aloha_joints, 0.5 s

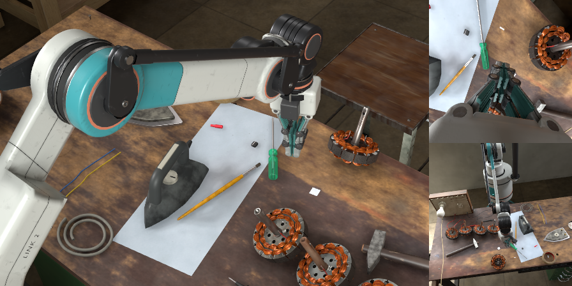R joints -45 56 122 0 90 -22, 574 551 92, 0 0 -100, 92 -39 0, 1. Torso joints 27. Camera 420 -417 1102, 0 70 -71, 99 -7 -8
[-0.792, 0.969, 2.127, -0.001, 1.564, -0.382, 0.01, 0.027]

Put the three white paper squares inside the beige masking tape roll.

[-0.944, 1.018, 2.084, 0.002, 1.565, -0.230, 0.00, 0.027]
